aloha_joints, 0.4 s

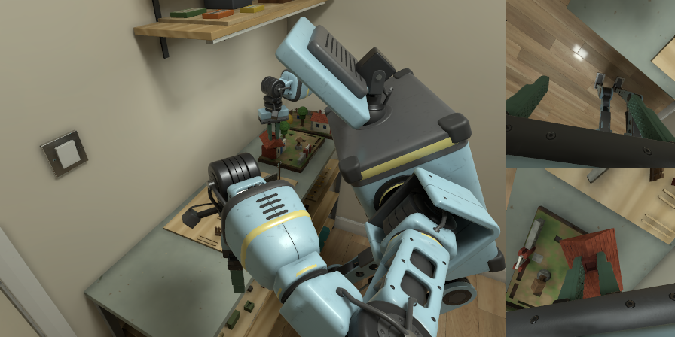R joints 111 86 -73 126 -85 98 110, 371 -413 149, -1 0 -100, 94 33 -1, 18. L joints 145 64 -94 120 110 -101 58, 408 301 244, -1 0 -100, 0 -100 0, 110. Torso joints 379. Base. Camera 330 702 741, 10 -82 -56, -100 -9 -4
[2.528, 1.119, -1.635, 2.097, 1.920, -1.771, 1.008, 1.00, 1.944, 1.509, -1.272, 2.193, -1.479, 1.718, 1.923, 0.17, 0.379, 0.000, 0.000, 0.000]

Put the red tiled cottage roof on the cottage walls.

[2.528, 1.119, -1.635, 2.097, 1.920, -1.771, 1.008, 1.00, 1.911, 1.540, -1.271, 2.138, -1.497, 1.693, 2.142, 0.07, 0.379, 0.000, 0.000, 0.000]
